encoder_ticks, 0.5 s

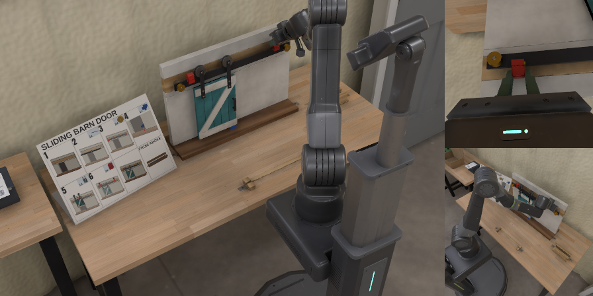R joints 29 36 90 -119 -26 98, 680 -208 335, 71 4 -71, -7 100 0, 23. Torso joints 485. Base. Camera -846 713 1430, 68 -30 -67, -44 -90 -4
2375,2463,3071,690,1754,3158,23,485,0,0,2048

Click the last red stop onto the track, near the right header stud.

2372,2469,3075,696,1756,3152,0,485,0,0,2048
